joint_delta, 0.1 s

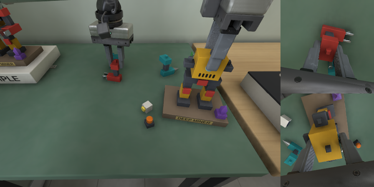R joints 137 28 -113 100 -50 86 -25, 389 -100 155, 0 0 -100, -100 5 0, 44. L joints 113 31 -106 86 -70 88 -134, 489 143 58, 0 0 -100, 9 100 0, 25. Torso joints 221. Base. Head 8 45. Camera 121 11 297, 70 10 -70, 14 -99 0

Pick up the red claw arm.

R498501499502497497500488 L500500500500500500500488 B500500500 E500500
